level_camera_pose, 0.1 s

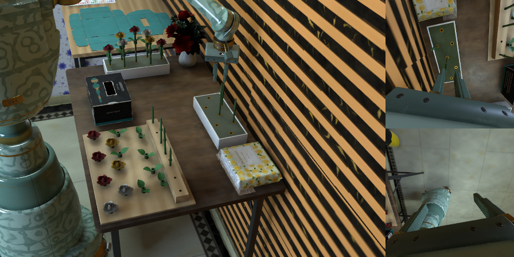R -632 757 746, 0 100 0, -83 0 -55, 110. L 125 829 1327, -1 100 1, -100 -1 8, 22. Base. Camera 1040, 2 62 78, 100 -4 0
R342689436500600500417500445110 L531707582499600501400499508022 B500500500

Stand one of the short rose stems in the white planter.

L522707580
